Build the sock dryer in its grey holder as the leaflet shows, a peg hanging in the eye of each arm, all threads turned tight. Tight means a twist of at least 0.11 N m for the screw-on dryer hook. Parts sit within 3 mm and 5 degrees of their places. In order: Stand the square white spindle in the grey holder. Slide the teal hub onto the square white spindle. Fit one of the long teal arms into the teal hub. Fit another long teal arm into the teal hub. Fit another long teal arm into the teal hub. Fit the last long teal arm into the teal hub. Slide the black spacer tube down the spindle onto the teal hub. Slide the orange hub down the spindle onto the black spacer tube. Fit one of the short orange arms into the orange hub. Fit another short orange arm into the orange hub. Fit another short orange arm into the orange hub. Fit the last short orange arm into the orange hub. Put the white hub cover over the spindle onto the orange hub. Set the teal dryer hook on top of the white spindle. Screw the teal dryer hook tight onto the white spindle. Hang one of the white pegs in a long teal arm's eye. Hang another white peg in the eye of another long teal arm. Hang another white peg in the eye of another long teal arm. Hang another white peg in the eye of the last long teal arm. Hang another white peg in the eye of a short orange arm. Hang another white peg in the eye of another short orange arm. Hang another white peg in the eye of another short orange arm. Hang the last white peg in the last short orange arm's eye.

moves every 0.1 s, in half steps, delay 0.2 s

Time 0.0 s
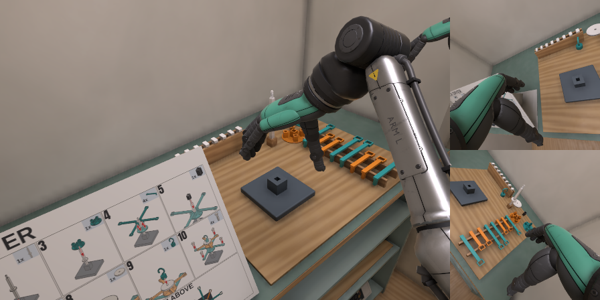C535 R616574421501600501415500553096t515488623i521606624m504606625r487607622l472604602e686593410 L518576350500600500585500448096t515512623i521394624m504394625r487393622l472396602e550568262

hold
L500486500
L500468500
L500448500
L500440500
L500442500
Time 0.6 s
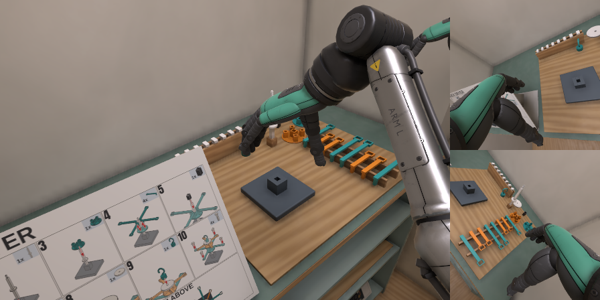C535 R616574421501600501415500553096t515488623i521606624m504606625r487607622l472604602e686593410 L518571350500600500585500448096t515512623i521394624m504394625r487393622l472396602e549566264

L500454500
L500472500
L501486498
hold
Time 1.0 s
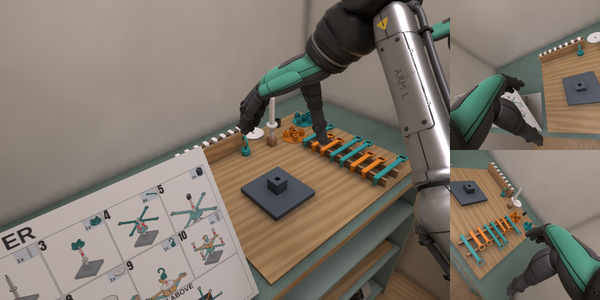C535 R616574421501600501415500553096t515488623i521606624m504606625r487607622l472604602e686593410 L518561350500600500585500448096t515512623i521394624m504394625r487393622l472396602e548561267

hold
L500500500
B501501499
B504506495
B510515486
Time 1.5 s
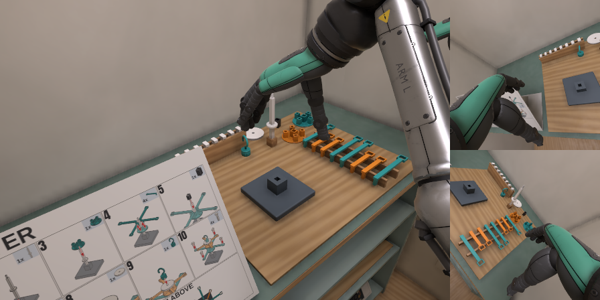C535 R616574421501600500415500553096t515488623i521606624m504606625r487607622l472604602e686593410 L518561350500600500585500448096t515512623i521394624m504394625r487393622l472396602e548561267

B517525476
B524534467
B530543460
B535549453
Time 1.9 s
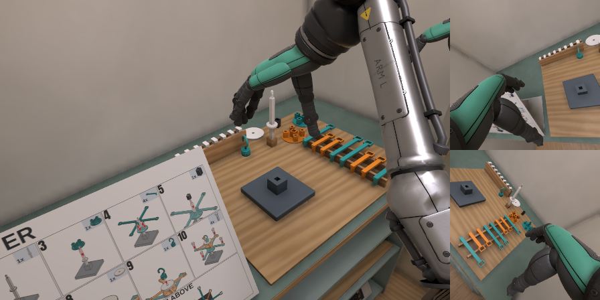C535 R614574419500600500418500558096t515488623i521606624m504606625r487607622l472604602e683593404 L512560354499600500582500443096t515512623i521394624m504394625r487393622l472396602e536561269

B539554448
B541556446
B542557445
B541555446
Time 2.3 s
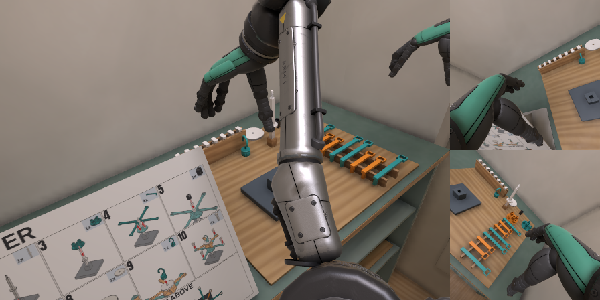C535 R606574414501600500427500568096t515488623i521606624m504606625r487607622l472604602e672593390 L496561364500600500573500432096t515512623i521394624m504394625r487393622l472396602e508561277

B538553449
B534548455
B528540462
B522531470
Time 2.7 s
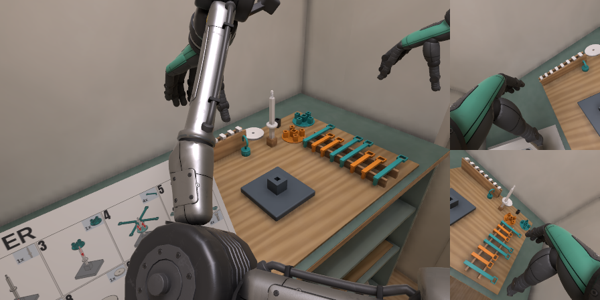C535 R597574411501600500438500578096t515488623i521606624m504606625r487607622l472604602e660593377 L481561377500600500563500422096t515512623i521394624m504394625r487393622l472396602e482561288

B515522479
B508512489
hold
hold
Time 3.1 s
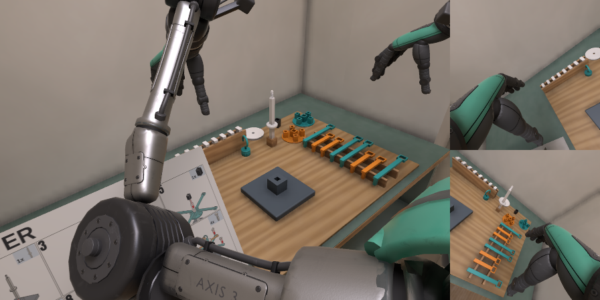C535 R593574410501600500443500582096t515488623i521606624m504606625r487607622l472604602e654593372 L475561383500600500558500418096t515512623i521394624m504394625r487393622l472396602e470561295

hold
hold
hold
R498498499 L498498499
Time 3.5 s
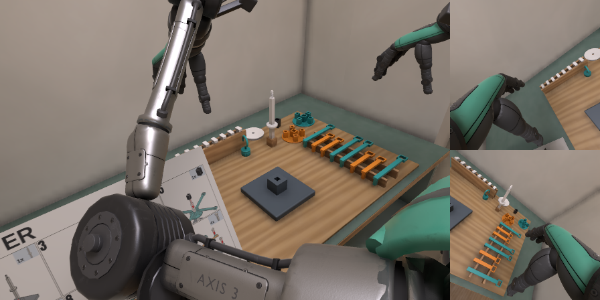C535 R594574410501600500443500582096t515488623i521606624m504606625r487607622l472604602e654593372 L476561383500600500558500418096t515512623i521394624m504394625r487393622l472396602e470561295

Re508496509 Le499502504
R503496499e514494517 Le497508510
Re515496526 Le496516513
R499498502e513496527 Le497518516
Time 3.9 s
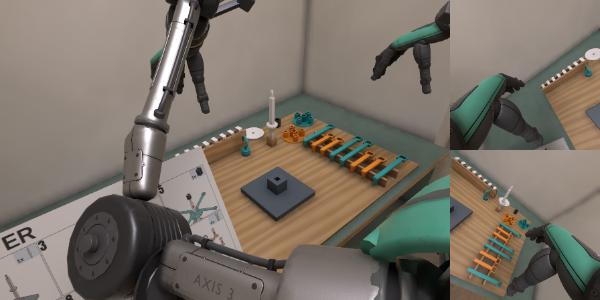C535 R594573409501600500443500582096t515488623i521606624m504606625r487607622l472604602e655593373 L476561383500600500558500418096t515512623i521394624m504394625r487393622l472396602e470562296

R499500502e512498523 L497500501e497516516
R500500500e508498515 L500500500e498512512
hold
hold
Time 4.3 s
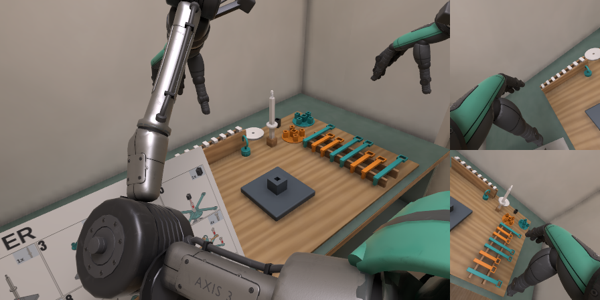C535 R594574410501600500443500582096t515488623i521606624m504606625r487607622l472604602e658592378 L476561383500600500558500418096t515512623i521394624m504394625r487393622l472396602e470565298

hold
hold
hold
hold
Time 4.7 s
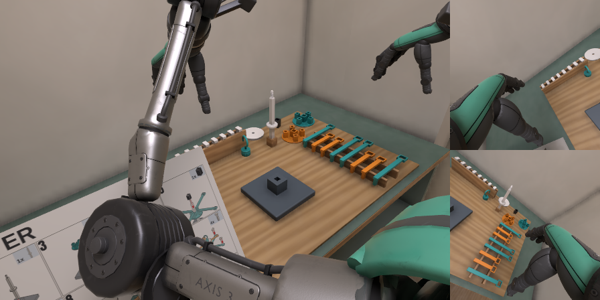C535 R594573410501600500443500582096t515488623i521606624m504606625r487607622l472604602e658592378 L476561383500600500558500418096t515512623i521394624m504394625r487393622l472396602e470565299

Rm500498500
Ri498500500m500481499r500489501l500498501
Ri496500500m500456485r500458494l502476507
Ri495500500m502444462r502436467l506446496
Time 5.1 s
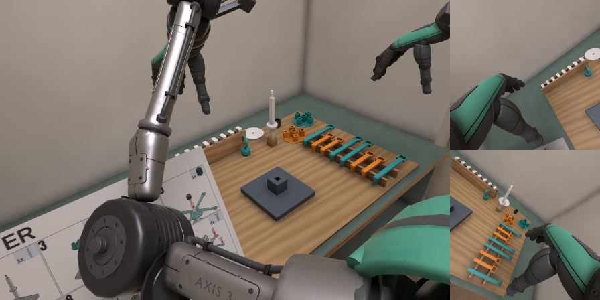C535 R594574410501600500443500582096t515488623i520606624m504595625r487600622l472603603e658592378 L476561383500600500558500418096t515512623i521394624m504394625r487393622l472396602e470565299

Rm502457456r503448447l507438468
Ri498500500m502481468r502476454l504461454
Rm501495486r501496475l502487462
Rm500499493r500500493l500501484
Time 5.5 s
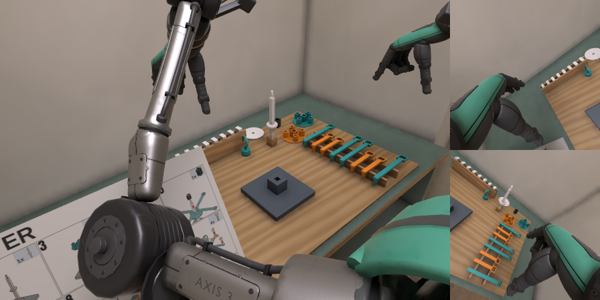C535 R594574410501600500443500582071t515488623i516604624m506544580r490540571l478538570e658592378 L476561383500600500558500418096t515512623i521394624m504394625r487393622l472396602e470565299

Ri499499500m500500495r500500496l501500495
R487496508499500502500t500506501i499494501r500500498l501500497e504488508 L499494489503506503500
R468492521496500505500t500511501i500489501e512468516 L500484475508514507500
R444500537493500510500t500512501i500486501l500500499e519452519 L500488448517530514500
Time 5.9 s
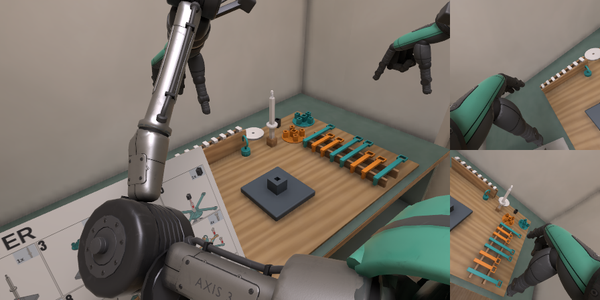C535 R593573410500600500443500582070t515489623i515603624m506544575r490540566l479539561e658591378 L476561383499600501557501418096t515512623i521394624m504394625r487393622l472396602e469565298

R424518550489500515500t500513500i500487500e519446519 L498502418525544520500
R413532557488500519500t500513500i500487500e498468520 L497518396532554527500
R410538560487500521500t500513500i500488500e466500523 L499524391533558529500
R421532553490500518500t500514500i500487500 L500522408528550524500e498520311
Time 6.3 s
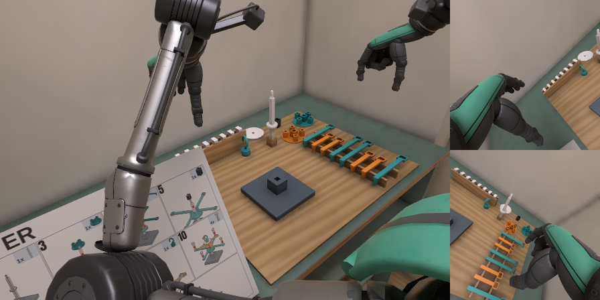C535 R577577421491599492442501582042t515507624i515584625m506544574r490540566l479539560e660582383 L475561366487597522526525407096t515512623i521394624m504394625r487393622l472396602e463573277

R442524538494500513500t500512500i500488500 L500518433521536515500e510490342
R460518527497500510500t500510500i500495500 L500514452515526507500e517476373
R468516523497500510500t500507500i500495500 L502512459514524502500e525484399
R468516521498500508500t500502499i500494499 L504512461514524502500e531510420
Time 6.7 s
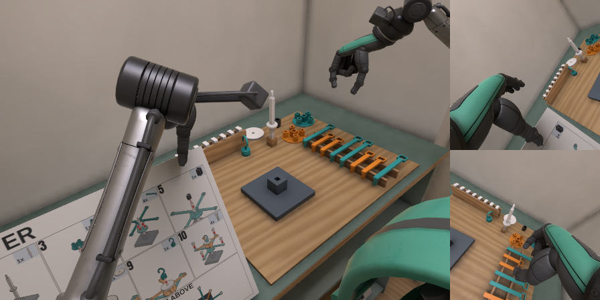C535 R567581427483598487442501582023t515520624i515572625m506544574r490540566l479539560e652585386 L475564355484591538502539408096t515512623i521394624m504394625r487393622l472396602e464574244

R463518524496500507500t501516496i502479495m500500497r500501498l500501498 L502516459516524503500e544556447
R451524531495500509500t500499500i500499500m501500500r500501500l501500500 L497524442522530505500e573618468
R441528540494500513500t501514497i502489497m500500499r500500499l501500499 L492532426525536506500
R431538546491500514500t500494502i499510503m500500502r500500501l500500501 L489536421525538506500
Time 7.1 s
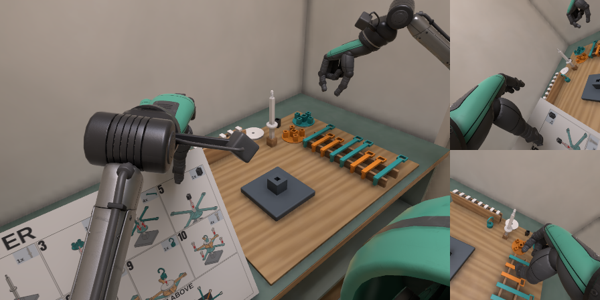C535 R559585433478596484442501581006t516530622i516559623m506544572r490541565l478539559e645587387 L476567346490585551484550415096t515512623i521394624m504394625r487393622l472396602e474585232

R423542551491500514500t500496501 L492532432524534505500
R415550557491500516500t499492502i498509502r500500501l500500501 L494528452518526503500
R413552559491502516500 L497522476
R418550556491502516500 L500514494502506501500
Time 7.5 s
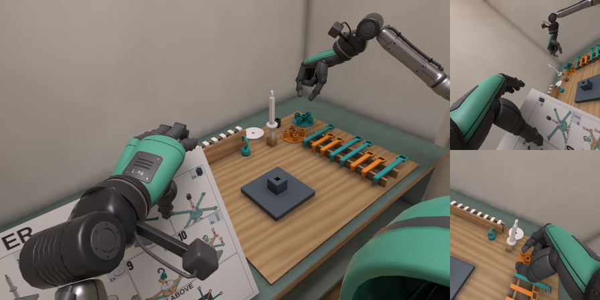C535 R544593442469592477441501581015t515526624i515568626m506544574r490540566l478539560e632590389 L474573333499575567465562430096t515512623i521394624m504394625r487393622l472396602e493605229

R431542546492502512500 L502508501
R452534533495500511500 L502504501
R476522518
R492514506
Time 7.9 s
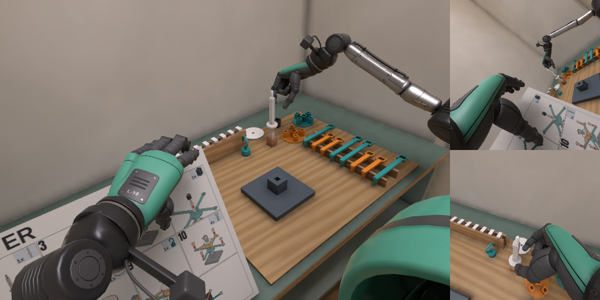C535 R530602452462588471441501581017t515524624i515569625m506544574r490540566l479539560e619590390 L474575332501574567463563432096t515512623i521394624m504394625r487393622l472396602e494607230

R500506500502502501500
R500504500
hold
hold
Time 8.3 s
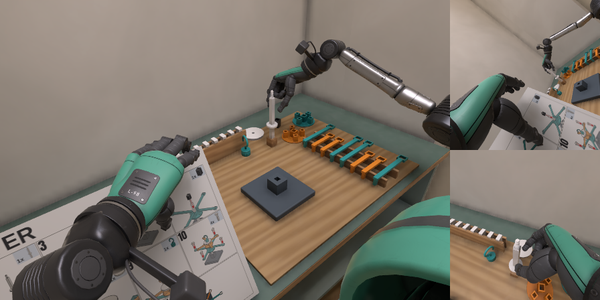C535 R529604453460587471442500581017t515524624i515569625m506544574r490540566l479539560e618590390 L474575332501574567463563432096t515512623i521394624m504394625r487393622l472396602e494607230

hold
R498514493500498500500
R493528487499494502500
R492534487
R490524491
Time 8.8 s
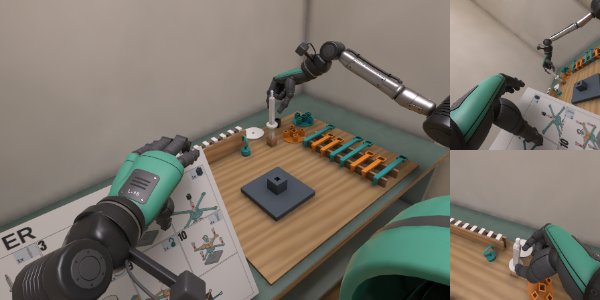C535 R528607451461587471440500580017t515524624i515569625m506544574r490540566l479539560e618592389 L474575332501574567463563432096t515512623i521394624m504394625r487393622l472396602e494607230

R494514494
hold
hold
hold
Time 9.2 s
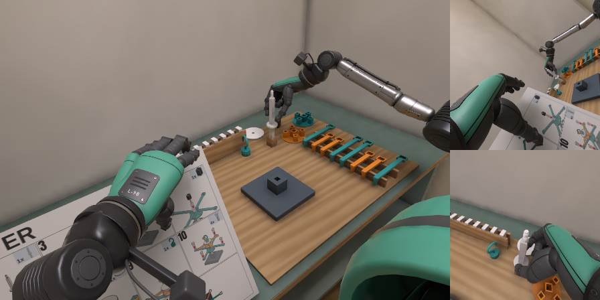C535 R526610450460587470440500580017t515524624i515569625m506544574r490540566l479539560e618593388 L474575332501574567463563432096t515512623i521394624m504394625r487393622l472396602e494607230

hold
hold
R502498501
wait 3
Rt500506500i500495500
hold
Rt500506500i500495500
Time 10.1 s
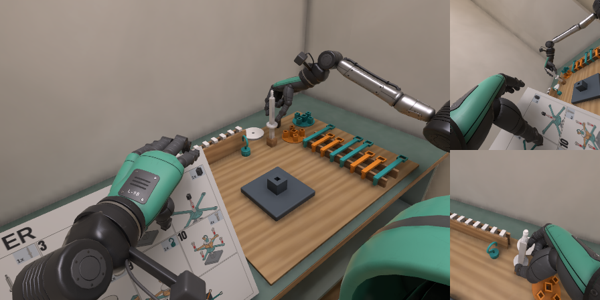C535 R527610450460587470440500580016t515525624i515568625m506544574r490540566l479539560e618593388 L474575332501574567463563432096t515512623i521394624m504394625r487393622l472396602e494607230

Rt500505500i500495500
Rt500504500i501495500
Rt500504500i501495500
Rt500504500i501495500
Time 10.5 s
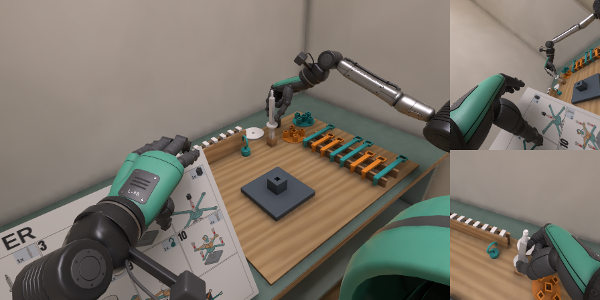C535 R527610450460587470440500580005t515532624i515562626m506544574r490540566l479539560e618593388 L474575332501574567463563432096t515512623i521394624m504394625r487393622l472396602e494607230

Rt500504500i500495500
Rt500501499i500498499
Rt501506498i501494498m500500499r500500499l500500499
Rt501512496i502489496m500500497r500500497l500500497
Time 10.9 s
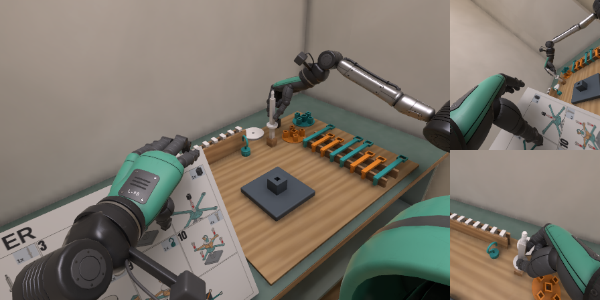C535 R527610450460587470440500580002t515534625i516558626m506544574r490540566l479539560e618593388 L474575332501574567463563432096t515512623i521394624m504394625r487393622l472396602e494607230

Rt501515495i502487495l501500497
R500486500i502487495m500500497r500500497
R500464500i502486495m500500497r500500497l501501497
R499446496m500500497
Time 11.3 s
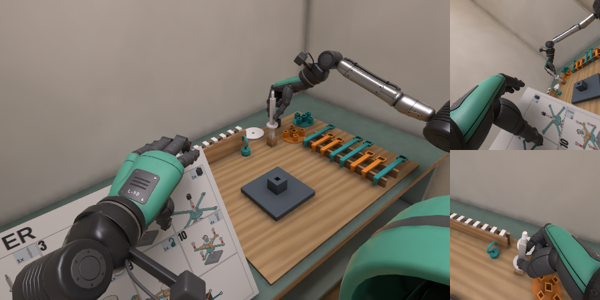C535 R527610450460587470440500580000t515536624i516557625m506544571r490540563l479539557e618593388 L474575332501574567463563432096t515512623i521394624m504394625r487393622l472396602e494607230

R500440485m500500497r500500497
R499446458m500500497r500500497l500500498
R495458421
R492470391498500499500m500500497r500501497l500500498 L501500498
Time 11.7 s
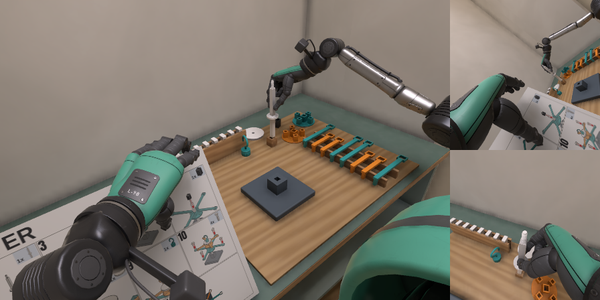C535 R527599447460587471440500580000t515536624i516557625m506544568r490540560l479540554e618591389 L474575333501574567463563432096t515512623i521394624m504394625r487393622l472396602e494607230

R492474378
R491478376498500499500t502514496m500500497l500501498
R491482376
R491486376498500499500m500501498r499501499
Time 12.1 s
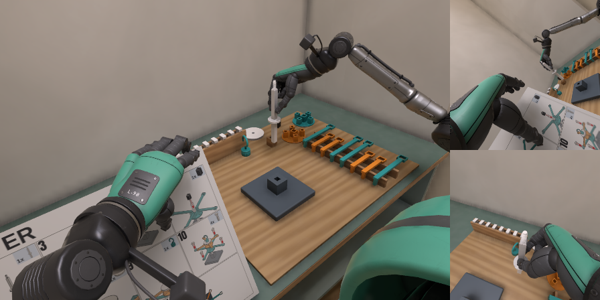C535 R525593424460587471441500580000t515536624i516557625m507544565r490541557l479540552e623597386 L474575332501574567463563432096t515512623i521394624m504394625r487393622l472396602e495607230

R491492376
R492498384498500499500
R494504404r500502499l500501500e500514487
R495510436
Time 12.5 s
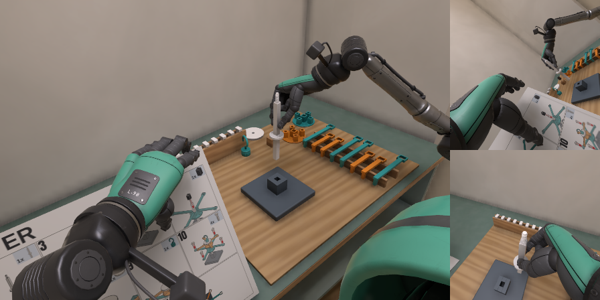C535 R523592400460587471441500581000t515536624i516557625m507545563r490542556l478541551e624601382 L474575332501574567463563432096t515512623i521394624m504394625r487393622l472396602e495607230

R497516470
R498514493
R500510500
hold
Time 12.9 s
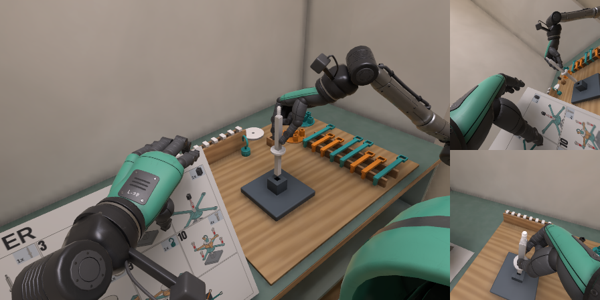C535 R522595392460587471441500581000t515536624i516557625m507545563r490543556l478542551e625603380 L474575332501574567463563432096t515512623i521394624m504394625r487393622l472396602e495607230

hold
hold
R499504502498506499500
R499508502498510499500
R499508502497508501500
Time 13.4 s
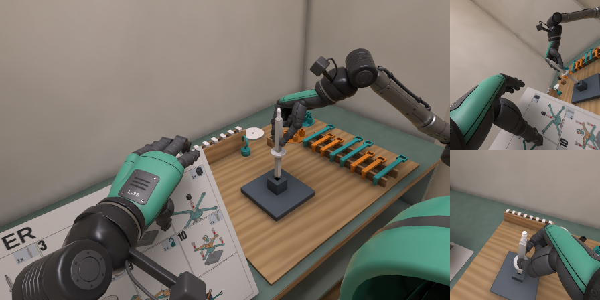C535 R522595392460587471442501582000t515536624i516557625m507545563r490543556l478542551e625603380 L474575332501574567463563432096t515512623i521394624m504394625r487393622l472396602e495607230

R500502500497504501500
hold
R500500500
hold
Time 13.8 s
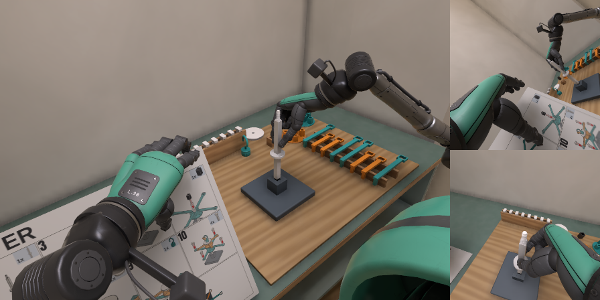C535 R522596392459586471445502584000t515536624i516557625m507545563r490543556l478542551e625604379 L474575332501574567463563432096t515512623i521394624m504394625r487393622l472396602e495607230

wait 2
R502500501501500498500
R500502500501502498500
R499504502
R500506500
R502508501
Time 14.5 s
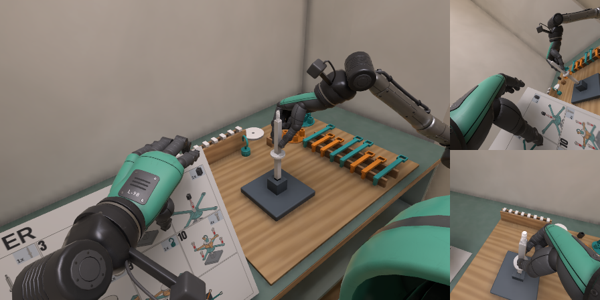C535 R522597392459587471446502584000t515536624i516557625m507545563r490543556l478542551e625604379 L474575332501574567463563432096t515512623i521394624m504394625r487393622l472396602e495607230

R500508500
R500504500
hold
hold
